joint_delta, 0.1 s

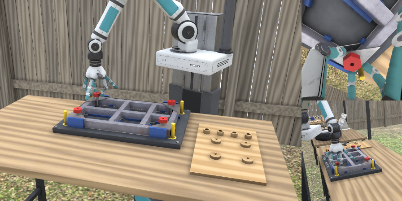R joints 40 35 116 -1 30 46, 420 -301 73, 0 0 -100, 7 -100 0, 50, tips 0 -33 146, 112 -37 130, 19 27 146, -19 27 146, -112 -37 130. Torso joints 796. Base. Camera 1450 797 597, -76 -55 -35, -59 81 2

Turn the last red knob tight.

R500500500500499244501t500500500i500500500m500501500r500501500l500500500 B500500500
